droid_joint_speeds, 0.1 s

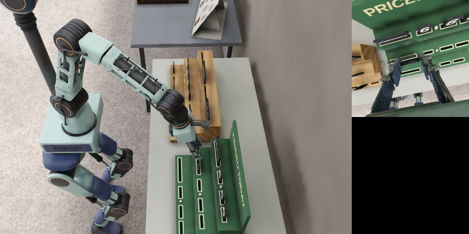R joints 23 14 -5 102 14 48 -37, 520 -205 273, 33 1 -94, 1 -100 0, 43. Torso joints 343. Base. Camera 447 -860 1310, 0 61 -79, 100 -1 -1

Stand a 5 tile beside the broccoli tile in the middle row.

[0.67, 0.39, 0.47, -0.18, -0.02, -0.18, -0.26, 0.73, -0.013, 0.000, 0.000, 0.00]
